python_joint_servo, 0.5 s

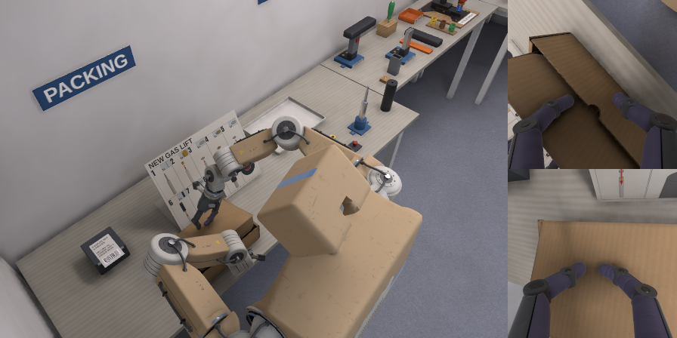R joints 104 2 -124 70 -39 20 -94, 500 -27 127, 14 33 -93, -9 -93 -34, 15, tips 0 -16 146, 0 16 146. L joints 97 -6 -121 112 -46 -42 145, 361 -36 85, 47 -39 -79, -44 68 -59, 49, tips 0 34 146, 0 -31 146. Torso joints 474. Base. Camera -166 434 1276, 45 -50 -74, -77 -64 -4
right.servo_j([1.820, 0.026, -2.169, 1.226, -0.683, 0.350, -1.645])
right.gripper.move(0.015)
right.move_thumb(0.000, -0.016, 0.146)
right.move_index(0.000, 0.016, 0.146)
left.servo_j([1.688, -0.101, -2.119, 1.946, -0.797, -0.740, 2.531])
left.gripper.move(0.049)
left.move_thumb(0.000, 0.034, 0.146)
left.move_index(0.000, -0.031, 0.146)
torso.move(0.474)
base.move(0.000, 0.000, 0.000)

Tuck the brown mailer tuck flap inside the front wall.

right.servo_j([1.812, 0.025, -2.170, 1.228, -0.680, 0.347, -1.644])
right.gripper.move(0.021)
right.move_thumb(0.000, -0.017, 0.146)
right.move_index(0.000, 0.022, 0.148)
left.servo_j([1.673, -0.104, -2.113, 1.964, -0.823, -0.770, 2.550])
left.gripper.move(0.054)
left.move_index(0.000, -0.036, 0.147)
